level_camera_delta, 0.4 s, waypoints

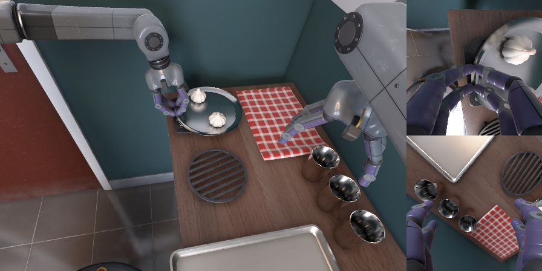R 287 405 293, 0 100 0, -83 0 56, 151, tips 22 -87 176, 22 87 176, -22 87 176, -22 -87 176. L -62 585 588, 20 98 2, 97 -21 10, 0, tips 22 9 176, 22 -9 176, -22 -10 176, -22 9 176. Camera 1478, 5 78 62, 100 -6 0

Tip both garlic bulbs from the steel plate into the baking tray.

R500500500 L494502511500500500500t500497498i500506497m500507496r500492497
